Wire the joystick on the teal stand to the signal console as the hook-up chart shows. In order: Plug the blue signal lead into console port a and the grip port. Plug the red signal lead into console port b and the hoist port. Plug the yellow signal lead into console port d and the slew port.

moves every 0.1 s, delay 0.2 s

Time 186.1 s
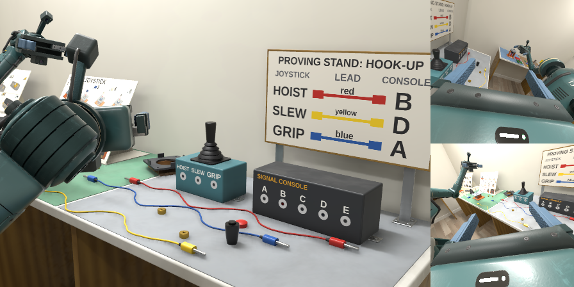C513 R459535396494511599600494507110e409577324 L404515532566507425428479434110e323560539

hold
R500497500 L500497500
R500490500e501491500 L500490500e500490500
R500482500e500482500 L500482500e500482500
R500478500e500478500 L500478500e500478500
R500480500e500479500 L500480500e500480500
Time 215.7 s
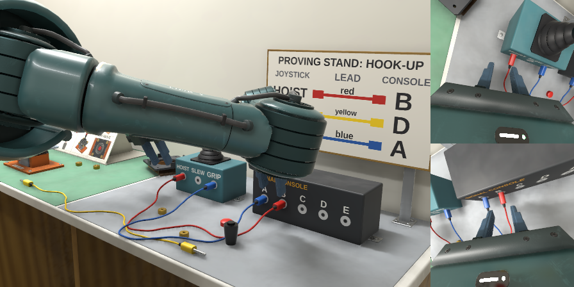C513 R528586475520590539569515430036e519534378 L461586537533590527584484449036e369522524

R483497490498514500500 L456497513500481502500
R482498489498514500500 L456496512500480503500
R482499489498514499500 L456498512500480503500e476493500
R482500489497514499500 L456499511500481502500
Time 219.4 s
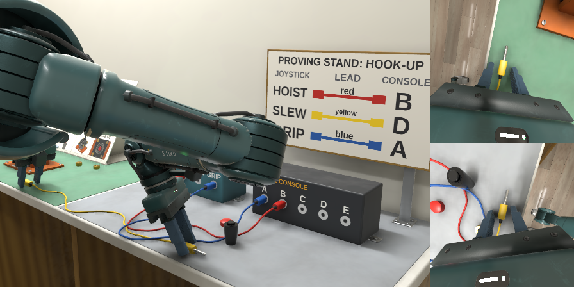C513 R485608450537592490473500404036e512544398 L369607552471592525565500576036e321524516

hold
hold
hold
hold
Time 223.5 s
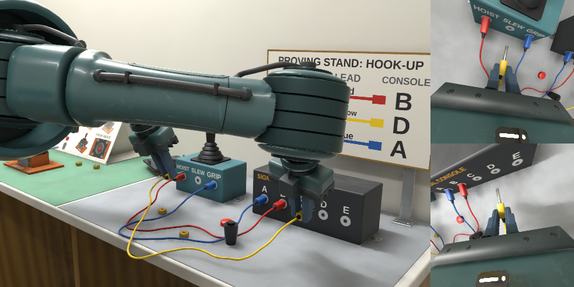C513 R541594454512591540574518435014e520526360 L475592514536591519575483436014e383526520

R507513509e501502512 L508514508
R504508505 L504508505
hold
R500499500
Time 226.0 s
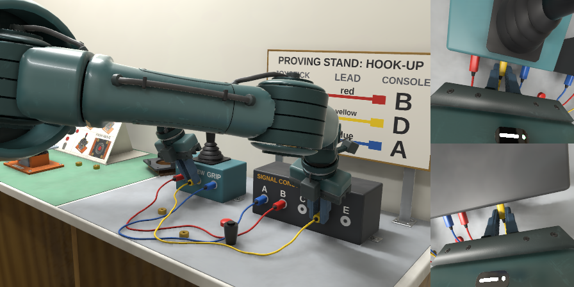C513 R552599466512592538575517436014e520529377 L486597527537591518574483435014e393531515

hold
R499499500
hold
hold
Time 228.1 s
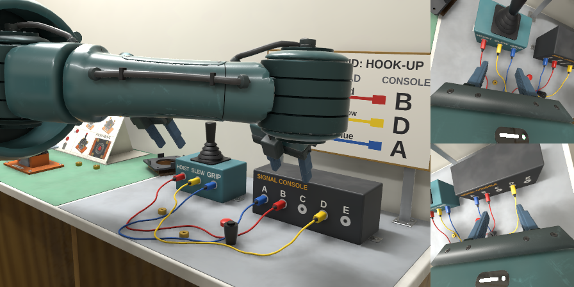C513 R535571457526584548574514435059e519519355 L473569514544584533575487435060e380515521

hold
hold
hold
hold
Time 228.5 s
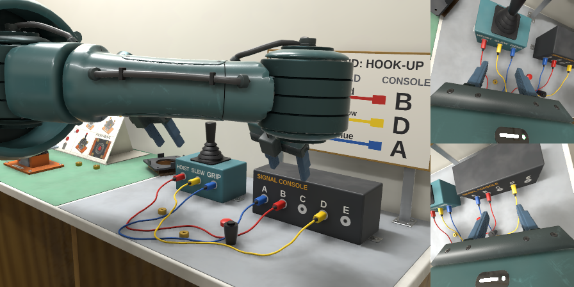C513 R535571457526584548574514435059e519519355 L473569513544584533575487435060e380514521

L500500500
hold
hold
hold
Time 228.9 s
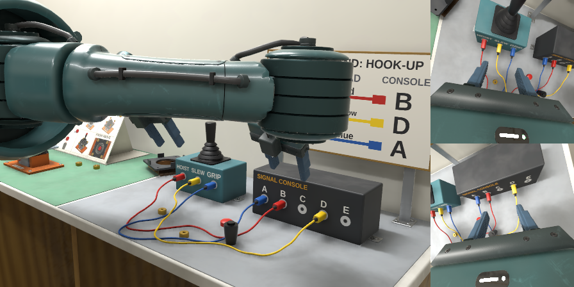C513 R535571457526584548574514435059e519519355 L473569513544584533575487435060e380514521

hold
hold
hold
hold
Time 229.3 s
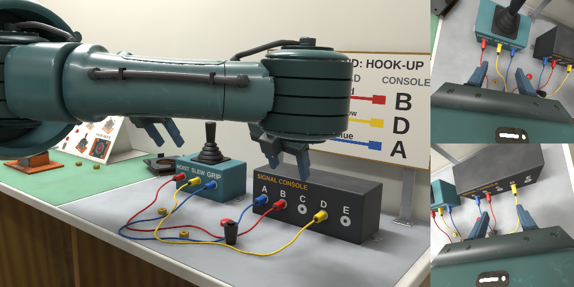C513 R535571457526584548574514435059e519519355 L473569513543584533575487435060e380514521

done
